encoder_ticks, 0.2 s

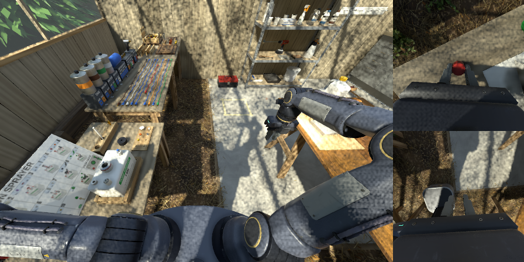R joints 17 15 6 92 -22 70 -4, 438 -354 307, 0 0 -100, 0 -100 0, 22. L joints 86 60 -28 45 42 52 -54, 20 830 19, 10 18 -98, 87 -50 0, 30. Torso joints 506. Base. Head 0 49. Camera 49 2 798, 66 0 -75, 0 -100 0
2241,2219,2119,3097,1794,2849,2006,22,3026,2731,1727,2564,2528,2642,1429,30,506,0,0,2048,2048,2603

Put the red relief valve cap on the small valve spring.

2242,2220,2119,3097,1794,2848,2006,22,3024,2718,1725,2572,2525,2648,1429,0,507,0,0,2048,2048,2603
